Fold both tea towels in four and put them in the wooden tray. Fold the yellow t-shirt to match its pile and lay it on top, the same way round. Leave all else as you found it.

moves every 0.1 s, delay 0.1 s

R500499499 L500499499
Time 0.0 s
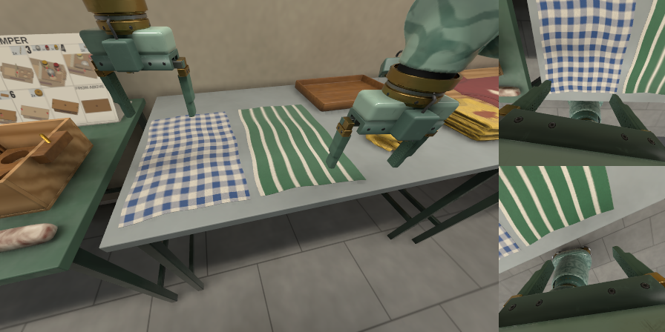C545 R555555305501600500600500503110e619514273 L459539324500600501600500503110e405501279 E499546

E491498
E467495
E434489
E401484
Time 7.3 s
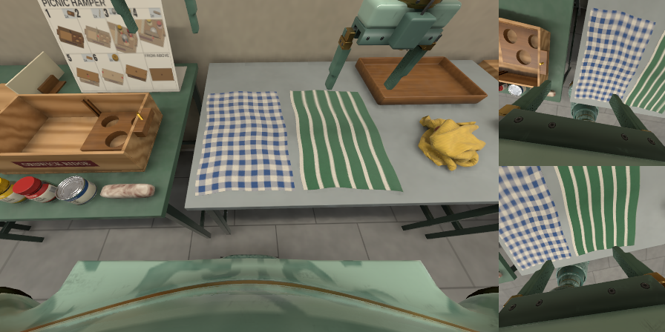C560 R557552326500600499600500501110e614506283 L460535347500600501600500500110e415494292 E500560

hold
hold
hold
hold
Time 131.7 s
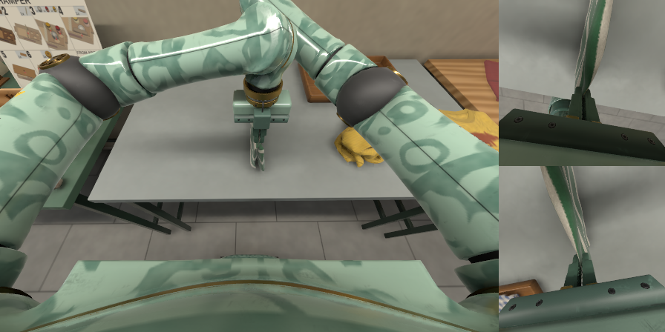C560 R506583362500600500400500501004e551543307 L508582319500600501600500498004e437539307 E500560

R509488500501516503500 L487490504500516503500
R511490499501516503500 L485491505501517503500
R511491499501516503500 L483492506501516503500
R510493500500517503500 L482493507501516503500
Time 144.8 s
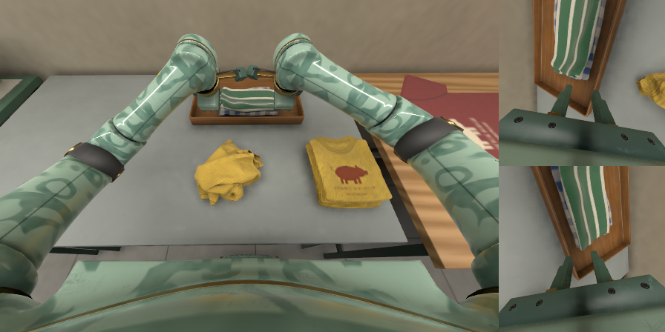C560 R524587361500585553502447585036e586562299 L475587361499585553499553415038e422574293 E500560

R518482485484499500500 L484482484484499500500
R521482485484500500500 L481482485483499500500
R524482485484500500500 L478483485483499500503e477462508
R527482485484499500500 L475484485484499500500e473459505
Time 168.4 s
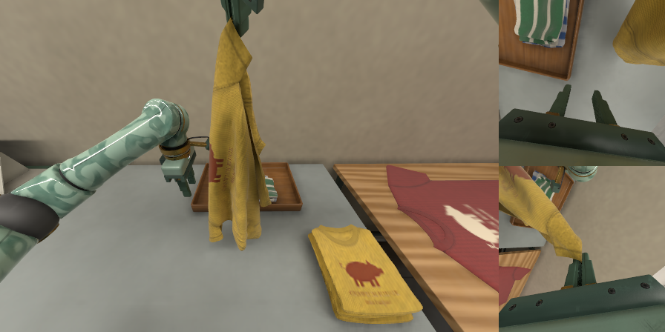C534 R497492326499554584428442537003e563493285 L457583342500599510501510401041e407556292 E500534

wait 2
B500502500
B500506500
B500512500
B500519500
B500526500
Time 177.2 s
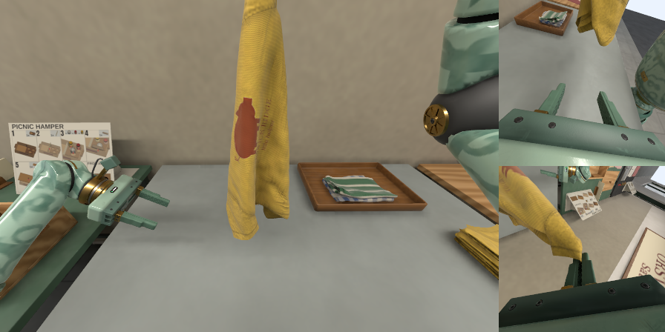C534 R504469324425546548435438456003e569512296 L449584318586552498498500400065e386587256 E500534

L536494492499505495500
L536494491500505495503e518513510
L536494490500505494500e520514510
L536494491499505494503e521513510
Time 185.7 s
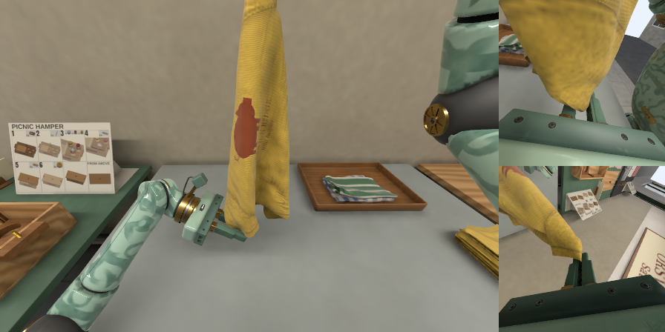C534 R504469324425545548435438456003e568512296 L501586307592536482481500402017e416604265 E500534

hold
L500499500500500500491
L500499500500500500491
L500500499501500500495
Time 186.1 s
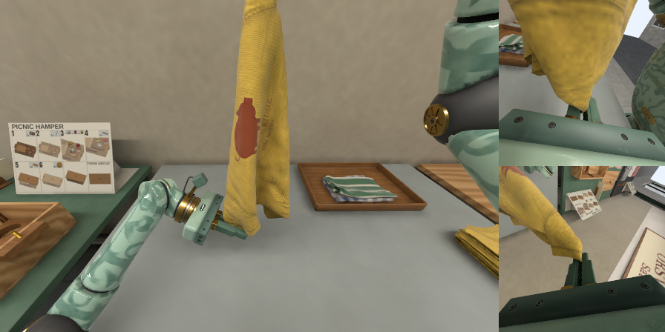C534 R504469324425545548435438456003e568512296 L501586307592536482481500402006e416604265 E500534

L500500499
L500499499500500500500
L500499500
hold
hold
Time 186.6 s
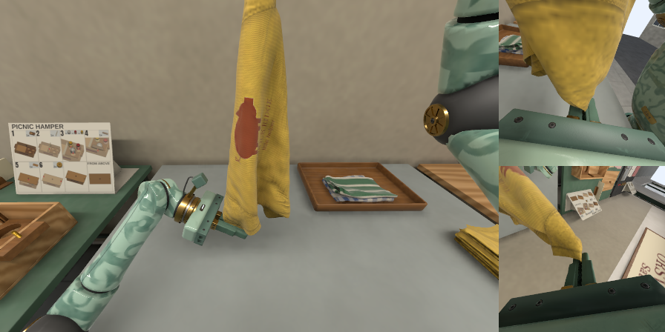C534 R504469324425545548435438456003e568512296 L501586307592536483481500402003e416604265 E500534

hold
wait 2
R504500499500503500500e502501500 L497496500501499501500
R510501500500507500500e507499499 L493493501502498502500
R515502500499510499500e511498498 L489489502502497503500
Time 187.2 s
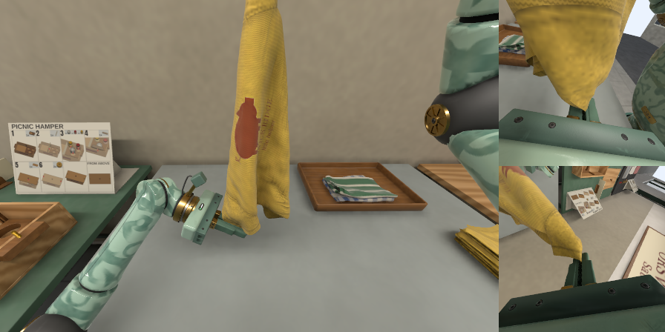C534 R506469324427546551433438460003e570512296 L499584307591538485483501401003e414602265 E500534

R519503501499512499500 L486486503502496504500
R521503500499514499500 L484484502503495504500
R521506501499515498500 L484485503504495504500
R520506502499514498500 L485483505504496504500
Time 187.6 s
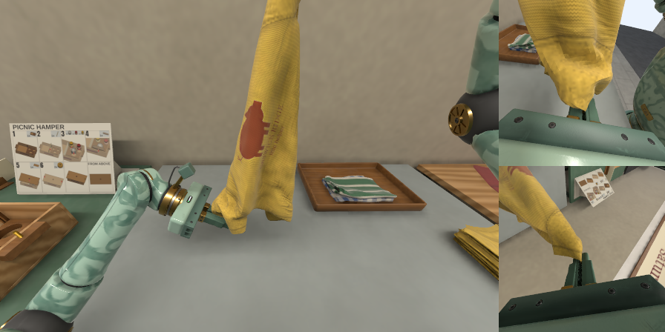C534 R513471325438547563426438473003e575512295 L493580309590543492489504401003e410599266 E500534

R520506502499514499500 L485483504503496505500e487488508
R520507501498514500500 L484483504503495505500
R520507501497514500500 L483483504504495505500
R520508501496513501500 L483482505505495505500
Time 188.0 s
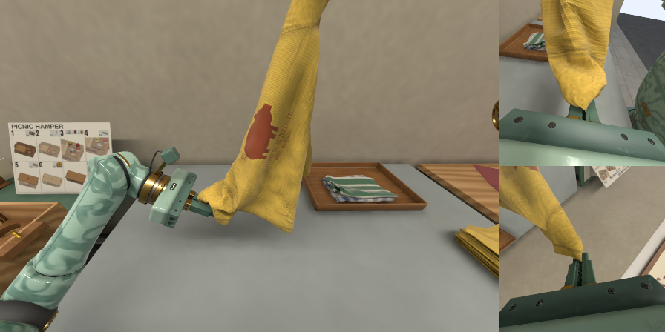C534 R522474326453549573422439491003e584509292 L486572311587550500496508400003e403593269 E500534

R520510500496513502500 L483481505505495506500
R521513501495513502500 L482481506505494507500
R521514502495513502500 L482481507505494506500
R520514501495513502500 L481480507505495506500
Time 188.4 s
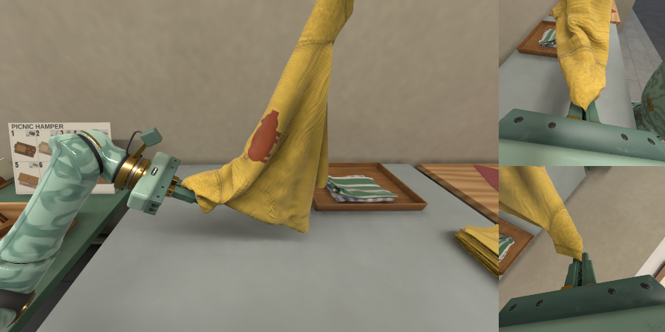C534 R532480327468553578424436513003e594508287 L477562314580558513504517401003e395581272 E500534

R520515501495513503500 L481480507505495507500
R519516501495513503500 L482480507505494507500e491479505
R518516501495513502500 L483480507506494506500e492480504
R517516502495513502500 L484481507506495506500e492479504
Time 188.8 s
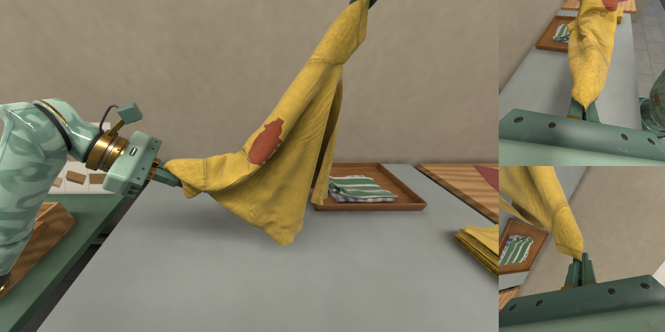C534 R541488328482558579431435532003e601507283 L469554317573564524510525404003e390571274 E500534

R515515502495513503500 L485481507505495506500
R513514501495511505500 L487482507505495506500
R511514501494508508500 L488482506505496506500
R510514501494507510500 L488482505505497506500
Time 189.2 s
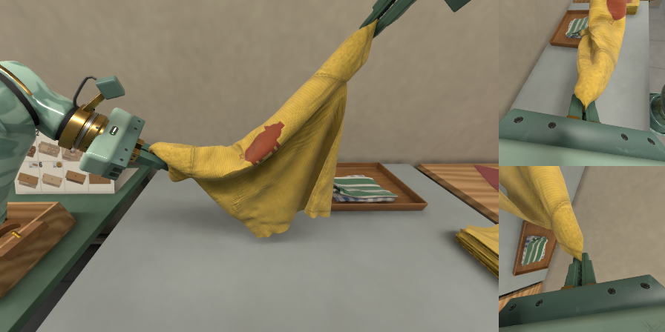C534 R546493329490563577441434546003e605507280 L464546320565568533513532406003e387564275 E500534

R509515501494507511500 L489482506505497506500
R508514501494506511500e510512499 L489483506504497506500
R508514501494506512500e509513500 L489482506504497506500
R508514501494506512500 L489483506505497506500
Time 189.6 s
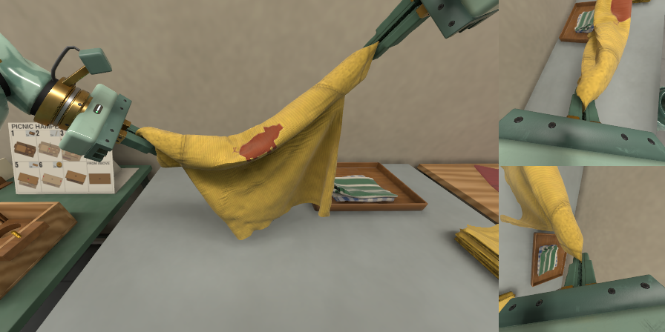C534 R550501330486568572460430559003e610512279 L458538323556572541514540410003e386553277 E500534

R508514501494506511500 L490483507505497506500
R507514501494506511500 L491483506505497506500
R506514501494506511500 L491483506504497506500
R506513501494506511500 L491484506504497506500
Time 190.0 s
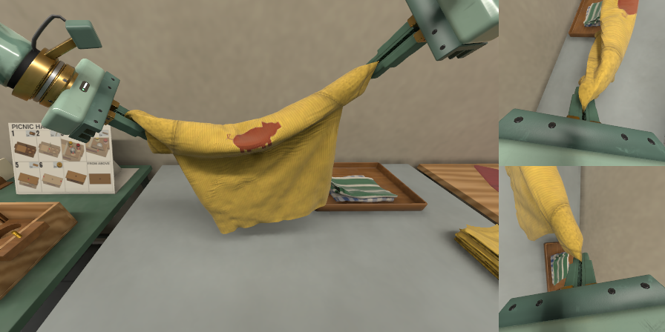C534 R553508330480572567478430568003e615517277 L453531326547574548514547413003e386545278 E500534

R506513501494506512500 L492484507505497506500
R504513501494506512500 L493483507505497506500
R504514502494506511500 L493483506505497506500e506486505
R503513502494506511500 L493484506505497506500
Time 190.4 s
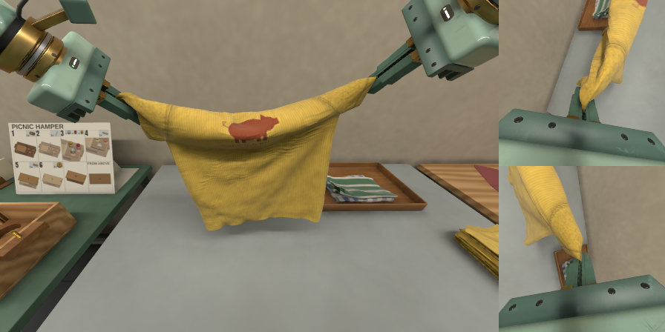C534 R555514332473574562496435576003e618522276 L450524329538574555513554417003e387539279 E500534

R502512501495506511500 L494485506504497505500
R501510501496505508500 L496489505503498504500
R501506501497503505500 L498493503503499503500
R500503500498501503500 L499496501
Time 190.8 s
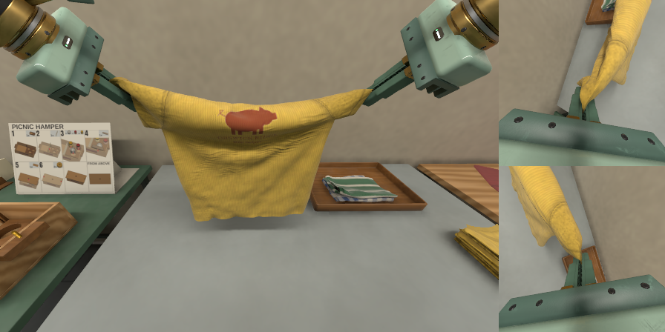C534 R556518332469574559509440580003e620526275 L448519331532574559512559420003e389535280 E500534

hold
hold
hold
hold
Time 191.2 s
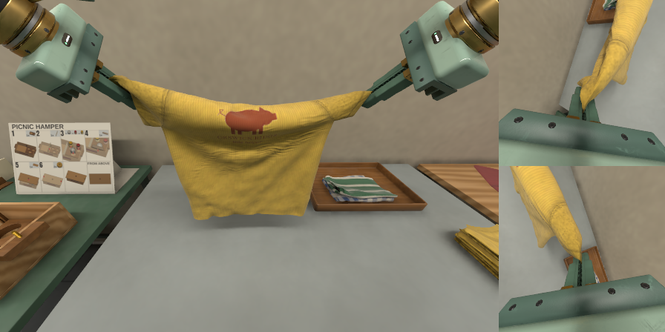C534 R556519332467574559510441580003e621526274 L448519332531574560512559420003e389534280 E500534

hold
hold
hold
hold
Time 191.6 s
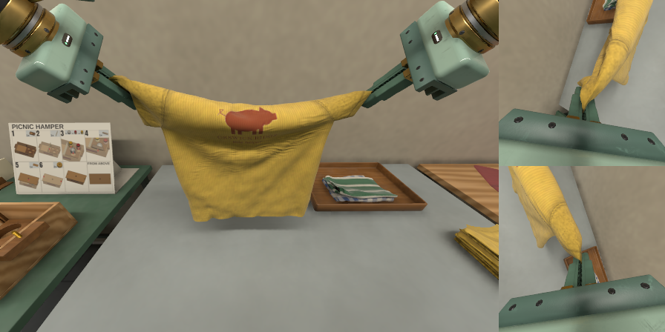C534 R556519332468574559510441580003e621526274 L448519332531574560512559420003e389534280 E500534

hold
hold
hold
hold
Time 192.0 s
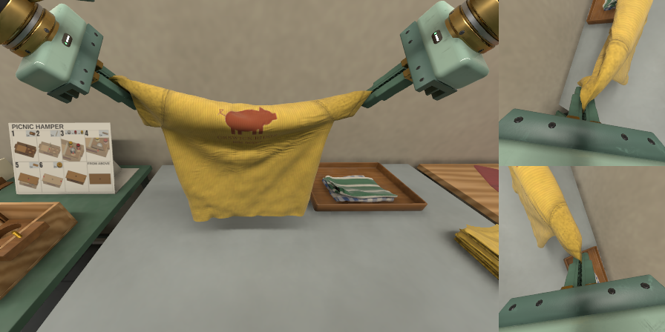C534 R556519332468574559510441580003e621526274 L448519332531574560512559420003e389534280 E500534

hold
hold
R501499507502501500500 L499499507502500500500
R501500515504501499500 L499500516504499501500
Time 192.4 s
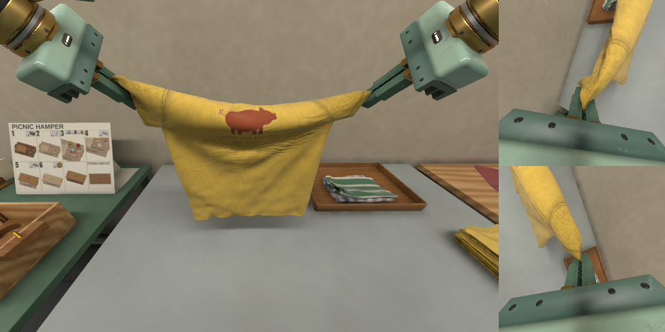C534 R556519334468573560510440579003e621527275 L448518333531573561512560421003e389535281 E500534

R501502523505501499500 L499501525505498501500
R501502529507502499500 L499501531507498501500
R502502531508503499500 L498501533508499501500e518519515
R502502531508502499500 L498501533509498501500e520520515
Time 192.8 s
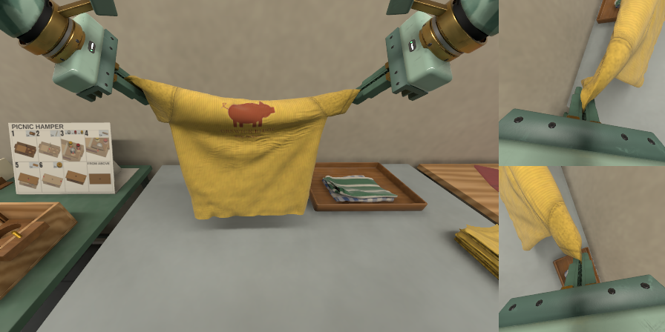C534 R556520346471568567511433573003e617531279 L447519346529568567512567427003e395541286 E500534

R502502531508502499500 L499502533509498501500e519519513
R502503531508502499500 L499502533508498501500e520518512
R501503531508502500500 L498502532508498501500
R501503531508502500500 L498502532508498501500
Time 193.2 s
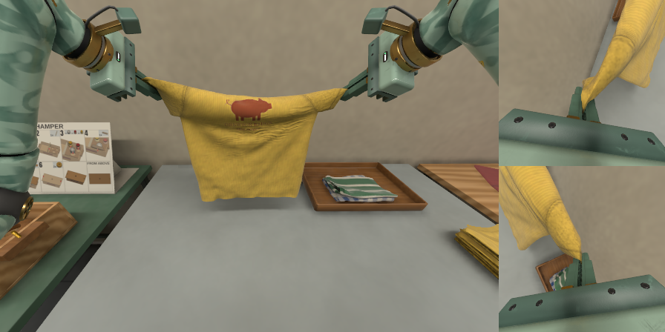C534 R557521360473561575512425565003e613536284 L447520360526561575513575435003e404548291 E500534

R501504531507501500500 L499503532508498500500
R501505531506501500500 L499504532507499500500
R501505531506501500500 L499505532507499500500
R501505530507501500500 L499505531507499500500
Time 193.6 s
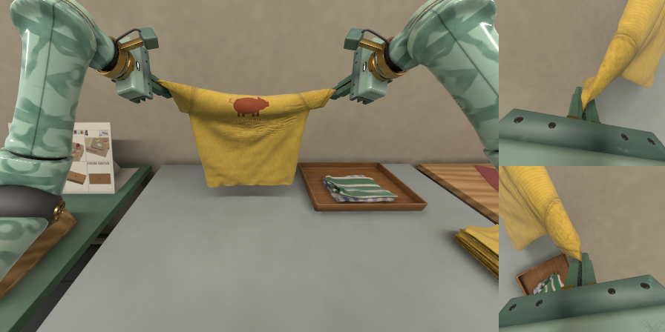C534 R557523374474554580513420558003e608540288 L446523375525554581513580442003e410552294 E500534

R501506530506501500500 L499505531506499500500
R501506530506501500500 L499505530506499499500
R500505523505501500500 L499504522505499499500
R500503514504501500500 L499503514504499500500
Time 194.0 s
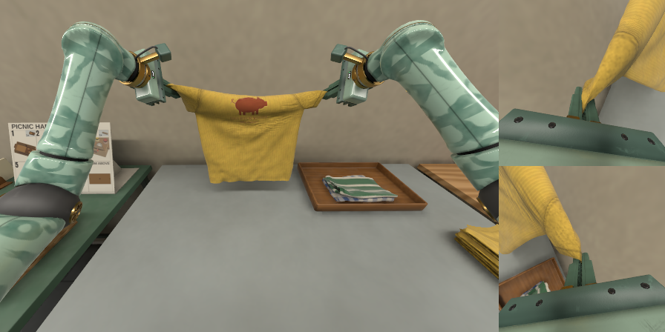C534 R557526387475548584513416552003e603543291 L446526387524548584514584448003e415554295 E500534

R501500506 L500500506
hold
hold
hold
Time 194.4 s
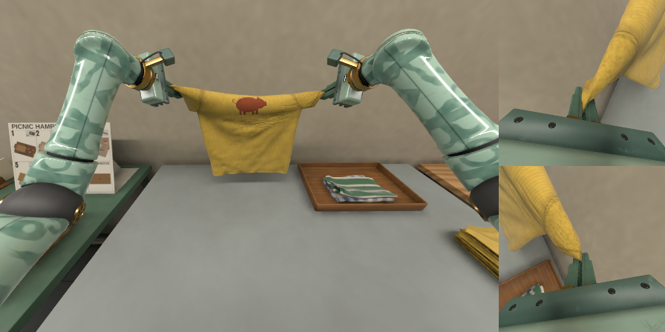C534 R558526389475546585514415550003e602544292 L446526389523546585514585450003e415554296 E500534

hold
hold
hold
R500498499
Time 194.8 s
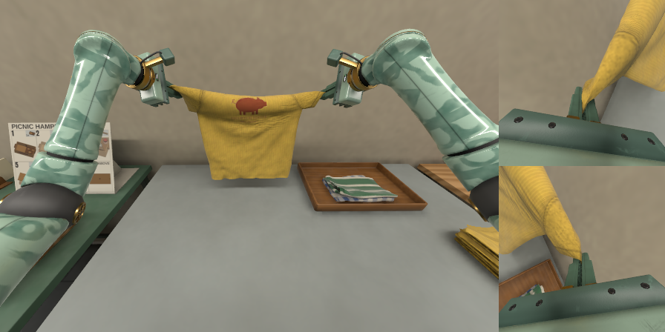C534 R558526389475546585514415550003e602544292 L446526389523546585515585450003e415554296 E500534

hold
hold
hold
hold
